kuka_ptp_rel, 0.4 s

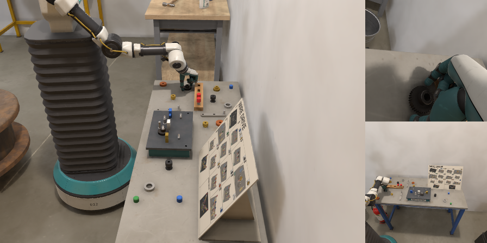R joints 33 -1 56 27 -64 -51, 583 -139 815, -1 1 -100, 71 70 0, 34, tips 15 12 125, 15 81 126, 6 43 75, -10 40 66, -21 39 60. Torso joints 443. Base. Camera 408 -1742 1696, 8 82 -57, 100 -9 0

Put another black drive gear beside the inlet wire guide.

PTP_REL {A1 0.07, A2 0.01, A3 -0.14, A4 0.03, A5 0.05, A6 -0.03}
GRIP(27.1)
SET_thumb({thumb_x -0.1, thumb_y 4.9, thumb_z 0.0})
SET_index({index_x 0.0, index_y -5.2, index_z 0.0})
